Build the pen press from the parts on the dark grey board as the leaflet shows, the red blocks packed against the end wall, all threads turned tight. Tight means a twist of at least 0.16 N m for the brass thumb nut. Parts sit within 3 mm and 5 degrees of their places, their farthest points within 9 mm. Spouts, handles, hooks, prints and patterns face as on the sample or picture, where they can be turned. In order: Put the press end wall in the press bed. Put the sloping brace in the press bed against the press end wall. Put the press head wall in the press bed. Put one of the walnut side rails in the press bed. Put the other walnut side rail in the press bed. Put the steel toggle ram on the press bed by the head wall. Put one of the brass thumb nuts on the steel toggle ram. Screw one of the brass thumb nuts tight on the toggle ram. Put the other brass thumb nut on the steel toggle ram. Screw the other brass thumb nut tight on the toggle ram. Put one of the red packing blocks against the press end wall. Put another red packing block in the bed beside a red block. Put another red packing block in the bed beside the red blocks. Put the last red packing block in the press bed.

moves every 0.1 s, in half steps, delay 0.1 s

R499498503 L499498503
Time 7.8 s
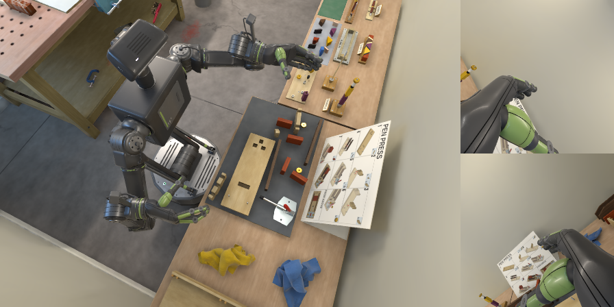C566 R467669293578509562563495423096t515488623i521606624m504606625r487607622l472604602e404742286 L549635381551495414414495449096t515512623i521394624m504394625r487393622l472396602e520697452

R499492503 L499492503
R499480503e500482500 L497480504e500482500
R497462504e500466500 L497464504e500466500
R497450504e499454498 L497450504e500454500
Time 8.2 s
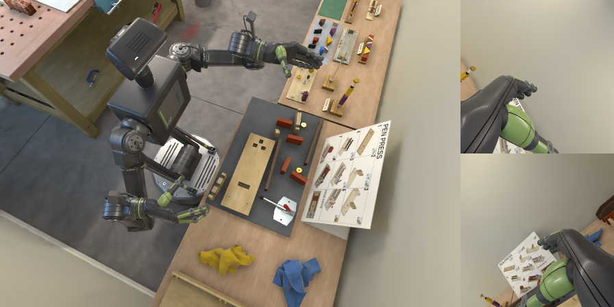C566 R467666293578509563563495423096t515488623i521606624m504606625r487607622l472604602e404740286 L549632381551495414414495449096t515512623i521394624m504394625r487393622l472396602e520695451

R499448503e499450494 L499448503e501452497
R499452503e500454496 L499452503e501456497
R497458504e500460500 L497460504e500462500
R497458504e501462502 L497460504e501462502
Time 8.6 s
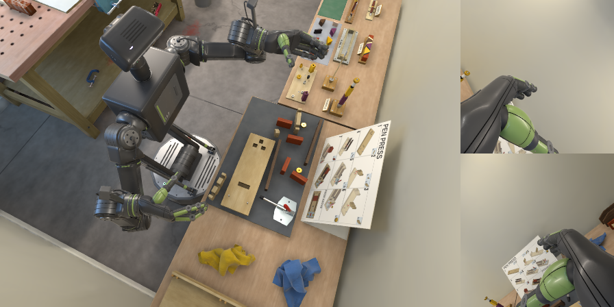C566 R467656293578509563563495423096t515488623i521606624m504606625r487607622l472604602e404729285 L549622381551495414414495449096t515512623i521394624m504394625r487393622l472396602e520685451

R500466504e502470508 L498466505e500466504
R500482504e501484511 Le500480504
L499496503
hold
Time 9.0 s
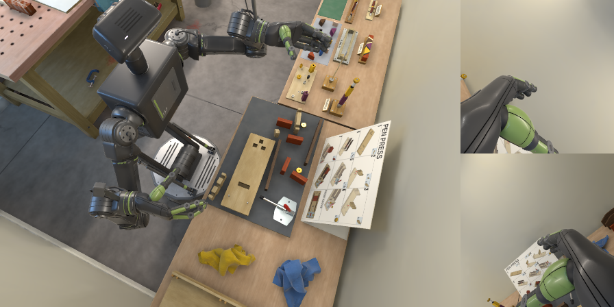C566 R467651293578509562563495423096t515488623i521606624m504606625r487607622l472604602e404723286 L549617381551495414414495449096t515512623i521394624m504394625r487393622l472396602e520678452

hold
L497494504
hold
hold
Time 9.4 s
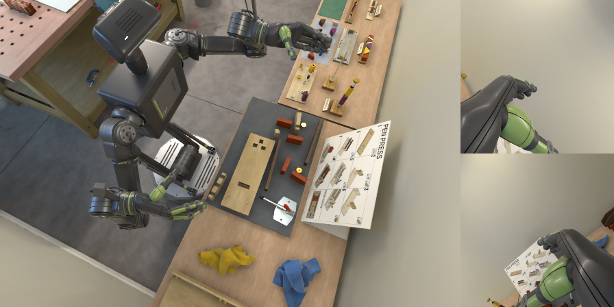C566 R467651293578509562563495423096t515488623i521606624m504606625r487607622l472604602e404723286 L549617381551495414414495449096t515512623i521394624m504394625r487393622l472396602e520679452

Li501500500m501500500r500516501l500505502
Li502500500r500543492l502529507
Li502500500m502500500r502562465l506557491
Lr503547448l507557463
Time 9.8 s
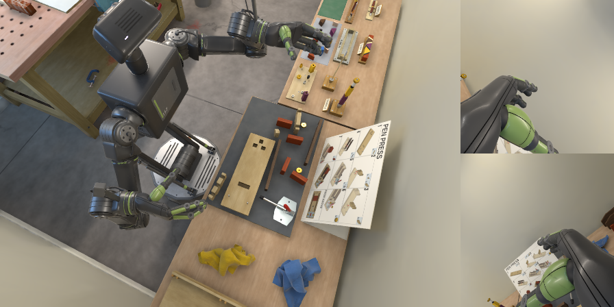C566 R467651293578509563563495423096t515488623i521606624m504606625r487607622l472604602e404723286 L549617381551495414414495449096t515512623i523395624m505394625r487427618l473416608e520679452

Ll504531455
Lr501503481l501507468
Ll500500490
L500500504t500497501i500504501m500503500r500499496l501500495
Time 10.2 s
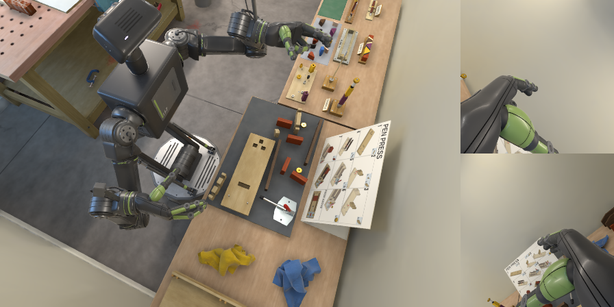C566 R467651293578509562563495423096t515488623i521606624m504606625r487607622l472604602e404723286 L549617381551495414414495449096t515512623i523394624m506394625r490461570l478461562e520679452

L504520512t500488501i500515501m500512500
L512546523504502503500m500512500
L519568533510508506500t500488500i501511500m500512500
L523580535518514509500t500489500i501511500m500512500e483546572
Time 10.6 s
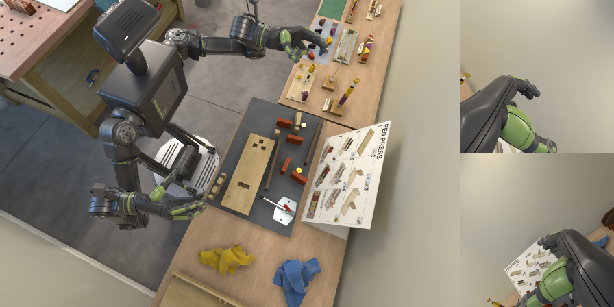C566 R467651293578509563563495423096t515488623i521606624m504606625r487607622l472604602e404723286 L551624383550497413413495450079t515501624i523409625m506405625r490460566l479461559e520683455

R497496504 L523586535526518511500t500487500i500512500m500512500e479538581
L523582535529520512500t500487500i500511500m500512500e475528578
L524584533532522513500t500489500i500510500m500512500
L524582533533524512500t500491500i500505500m500505500
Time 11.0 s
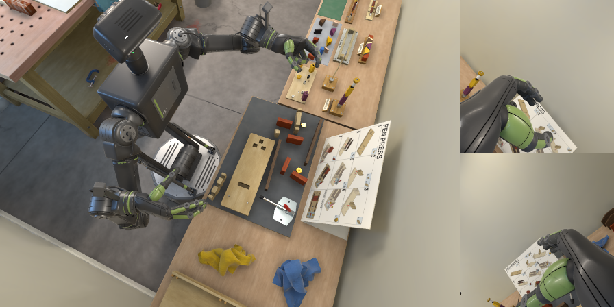C566 R467651293578509563563495423096t515488623i521606624m504606625r487607622l472604602e404723286 L556643390537518409408496462049t515486624i524423626m506420625r490460566l479461559e515692471

L523584531534524509500t500498500i500504500m500505500
L523582531536522508500t500497500m500503500
L522582529535522507500t500499500i500503500m500502500
L524584528534522505500t501489498i499506499m500505499r500500498l500499499
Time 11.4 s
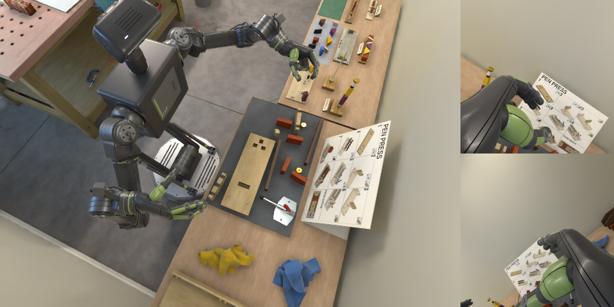C566 R467651293578509562563495423096t515488623i521606624m504606625r487607622l472604602e404723286 L560660396521541411403497475038t515481624i524428626m506427625r490460566l479461559e510695484

L524586528536522504500t500498500i500500499m500501500r500500499l500500501
L521584527538522503500i500498500l500500501
L520584526537522501500r500500501
L519584524536522499500
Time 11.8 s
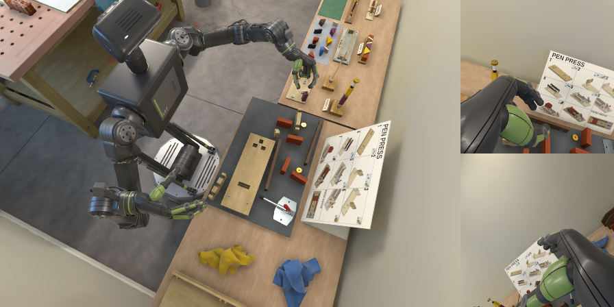C566 R467651293578509562563495423096t515488623i521606624m504606625r487607622l472604602e404723286 L565683403504566425400498493033t515477624i524429625m506429625r490460566l479461560e506696490

L519586524535522498500t500501500
L519588524536522495500
L518588522536522495500
L516588519533522494500
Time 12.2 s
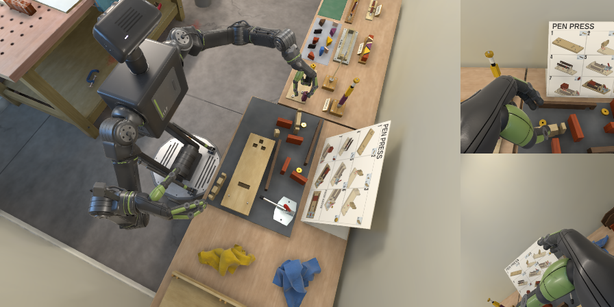C566 R467651293578509562563495423096t515488623i521606624m504606625r487607622l472604602e404723286 L570703408494584446400499510034t515478624i524428625m506429625r490460566l479461560e505697491

L515586517527518495500e497510499
L512582514518512495500e495512503
L507570510512506496500
L504554503
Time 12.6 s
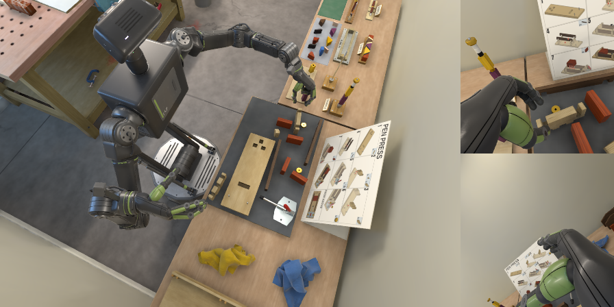C566 R467651293578509562563495423096t515488623i521606624m504606625r487607622l472604602e404723286 L573722412491592462402500522035t515478624i524428625m506429625r490460566l479461560e504699490

L502532499
hold
hold
hold
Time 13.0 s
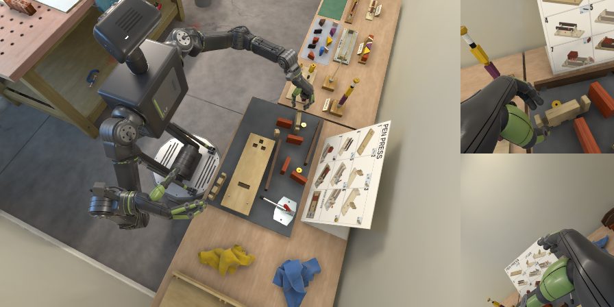C566 R467651293578509562563495423096t515488623i521606624m504606625r487607622l472604602e404723286 L574728412492593463402500522035t515478624i524428625m506429625r490460566l479461560e503702490

hold
hold
L496496502
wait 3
L501512493
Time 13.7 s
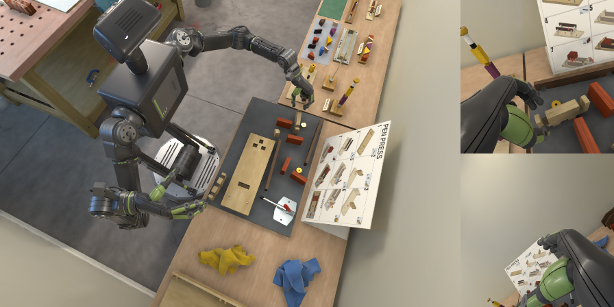C566 R467651293578509562563495423096t515488623i521606624m504606625r487607622l472604602e404723286 L573728412492593463402500522035t515478624i524428625m506429625r490460566l479461560e503702490

L502528483
L503538476499502498500
L501536477
L500530482
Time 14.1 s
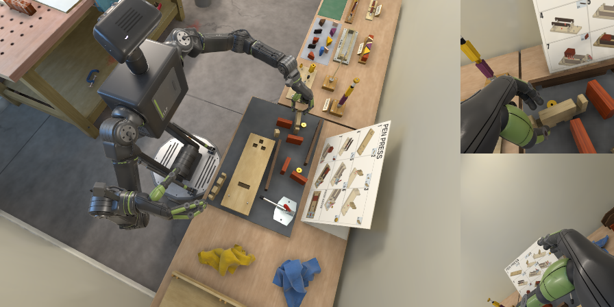C566 R467651293578509562563495423096t515488623i521606624m504606625r487607622l472604602e404723286 L574734408492593463403501522035t515478624i524428625m506429625r490460566l479461560e504705488

L500522487
L501510493
L499502498
hold
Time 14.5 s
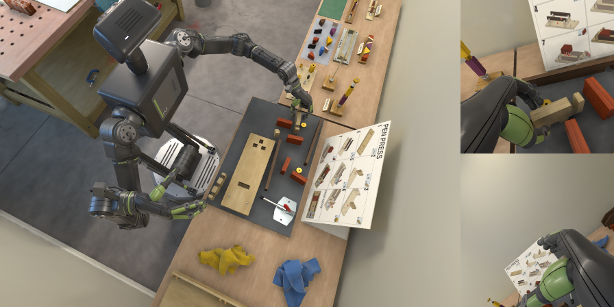C566 R467651293578509562563495423096t515488623i521606624m504606625r487607622l472604602e404723286 L575738405492592463403501522035t515478624i524428625m506429625r490460566l479461560e504707485

hold
Lt500495500i500505500m500505500
hold
Lt500495500i500505500m500505500
Lt500496500i500505500m500505500
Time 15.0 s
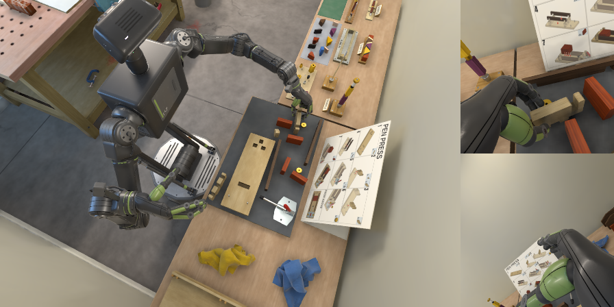C566 R467651293578509562563495423096t515488623i521606624m504606625r487607622l472604602e404723286 L575738406492592463403501522026t515474624i524433625m506433625r490460566l479461560e504707485

Lt500496500i500505500m500505500
Lt500496500i500505500m500505500
Lt500496500i500505500m500505500
Lt500496500i500505500m500505500
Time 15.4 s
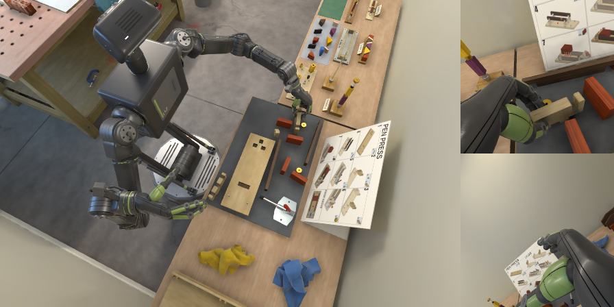C566 R467651293578509562563495423096t515488623i521606624m504606625r487607622l472604602e404723286 L575738406492592463403501522016t515470625i524438626m506438626r490460566l479461560e504707485

Lt500497499i500502499m500502499
Lt500489497i499504498m500503498r500499498l500500498
Lt501483494i499506497m500506496r500500497
Lt502482494i498508497m500507496r500500497l501500497
Li498509497m499509496r500500497
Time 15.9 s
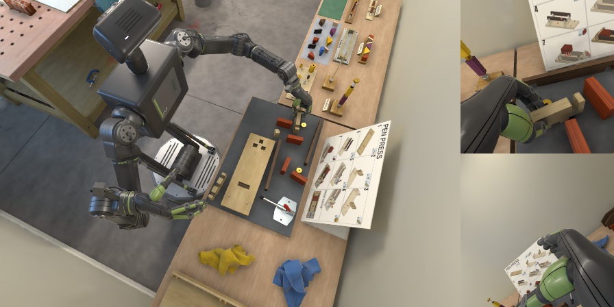C566 R467651293578509562563495423096t515488623i521606624m504606625r487607622l472604602e404723286 L575738406492592463403501522014t515468624i524440625m506440625r490460564l479461559e504707485

Lr500500497l501499497
Lr500500497
Lr500500497l500500498
Lm500508497r500500497l500500498
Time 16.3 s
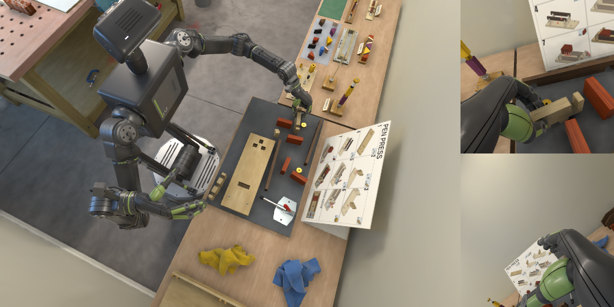C566 R467651293578509562563495423096t515488623i521606624m504606625r487607622l472604602e404723286 L575738406492592463403501522013t515468624i523439625m506440625r490460561l479460555e504707485

hold
L498482501r499499498l500499498
L500454500
L500424500
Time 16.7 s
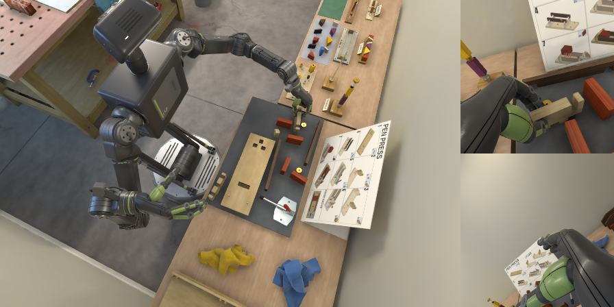C566 R467651293578509562563495423096t515488623i521606624m504606625r487607622l472604602e404723286 L575736406492592463403501522013t515468624i523439625m506440625r490459558l479459553e504707485

L498402501t501484495r500499499l500499499
L498390501
L496390497500502500500
L490398489500514500500r500499499
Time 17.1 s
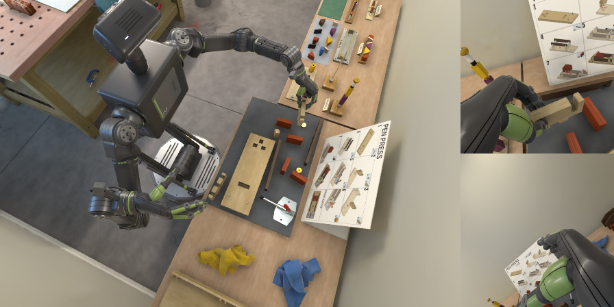C566 R467651293578509562563495423096t515488623i521606624m504606625r487607622l472604602e404723286 L575715406492592463403501522013t515468624i523440625m506440625r490458557l478458552e508700484

L478414480500532500500e520460483
L469438471500544500500
L462462466500550500500
L459484460500552500500
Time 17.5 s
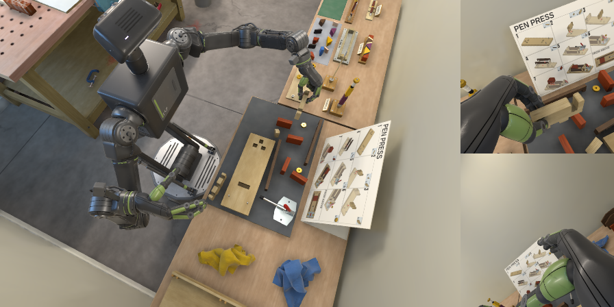C566 R467651293578509562563495423096t515488623i521606624m504606625r487607622l472604602e404723286 L569699400483593466411501546013t515468624i523440625m506440625r490458556l478458551e512692480

L458494459498552501500
L455496458498552501500
L454496459500552500500
L455496458500552500500
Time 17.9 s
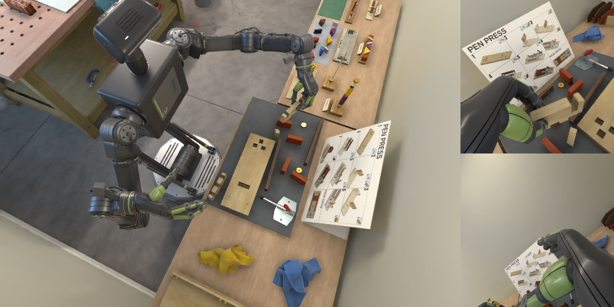C566 R467651293578509562563495423096t515488623i521606624m504606625r487607622l472604602e404723286 L560698392471593475436501577013t515468624i523440625m506440625r490458556l478458551e515692473

L455498458500552500500
L455498458500552500500
L454498459500552500500
L454498459501552502500
